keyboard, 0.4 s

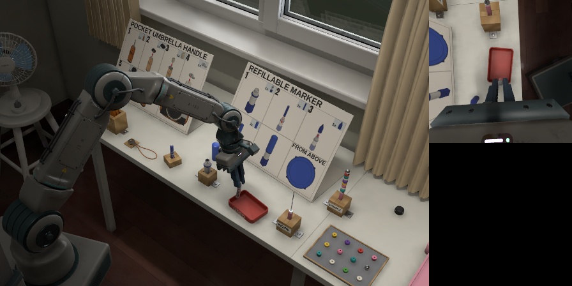R 79 1082 1083, 19 97 -15, -63 0 -77, 10. Camera 1887, 0 65 76, 100 0 0

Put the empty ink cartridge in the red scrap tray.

> d16 f24 s14 x2
